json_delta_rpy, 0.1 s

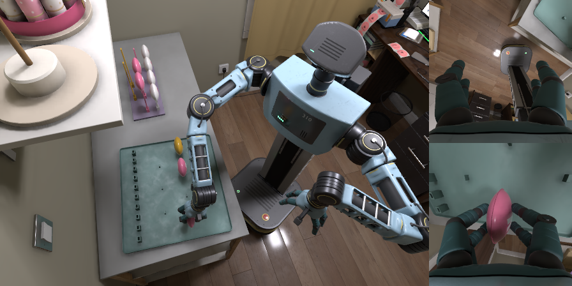R 578 -74 84, 22 -14 -97, -82 52 -26, 33, tips 19 -24 130, 19 25 131, -19 24 131, -19 -24 131. L 345 224 320, 0 0 -100, 0 -100 0, 112, tips 19 66 131, 19 -66 131, -19 -66 131, -19 66 131. Base. Camera 739 181 1157, -38 -35 -86, -72 70 3

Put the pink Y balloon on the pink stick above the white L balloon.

{"right": {"position": {"x": -0.3, "y": -0.2, "z": 3.4}, "grip": 0.16}}
